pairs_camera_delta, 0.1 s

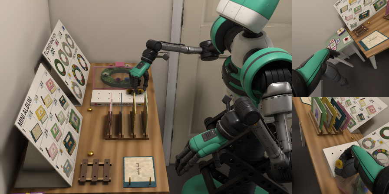R -26 -32 1766, 2 89 45, -75 31 -59, 18, tips 15 23 124, 15 68 126, 6 44 74, -10 40 66, -22 39 60. L 152 198 1072, -3 86 52, 99 -3 12, 96, tips 15 12 123, 21 -106 124, 4 -106 125, -13 -107 122, -28 -104 102. Base. Camera 924, 3 -86 -52

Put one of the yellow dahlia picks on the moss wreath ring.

R: position x=+0 y=+0 z=+0 grip=-3 thumb thumb_x=+0 thumb_y=+3 thumb_z=+0 index index_x=+0 index_y=-3 index_z=-1 middle middle_x=+0 middle_y=-1 middle_z=+1 ring ring_x=+0 ring_y=+0 ring_z=+0 little little_x=+0 little_y=+0 little_z=+0 | L: position x=+0 y=+0 z=+0 | base forward=+0 left=+0 turn_left=+0.0
